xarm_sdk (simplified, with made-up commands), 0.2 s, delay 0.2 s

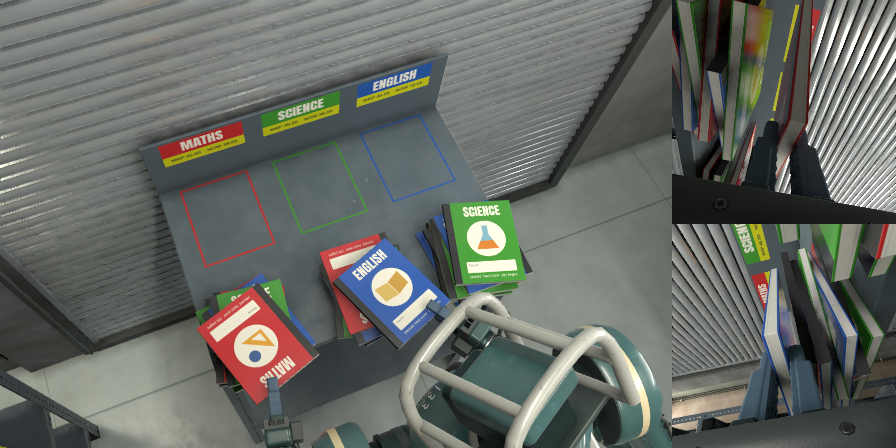R 336 -97 968, 86 51 -1, -1 -1 -100, 12. L 299 268 998, 98 -22 -1, 1 -1 100, 12. Base. Camera -15 287 2302, 41 -18 -90, -37 -93 2
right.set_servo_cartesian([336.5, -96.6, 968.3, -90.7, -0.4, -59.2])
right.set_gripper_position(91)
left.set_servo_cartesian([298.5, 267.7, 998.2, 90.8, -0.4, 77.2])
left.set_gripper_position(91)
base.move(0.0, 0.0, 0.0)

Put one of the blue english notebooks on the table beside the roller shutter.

right.set_servo_cartesian([351.9, -87.8, 1025.8, -89.7, -0.2, -59.2])
right.set_gripper_position(0)
left.set_servo_cartesian([310.5, 264.6, 1029.3, 90.0, -0.5, 77.1])
left.set_gripper_position(1)
base.move(0.1, 0.0, 0.0)
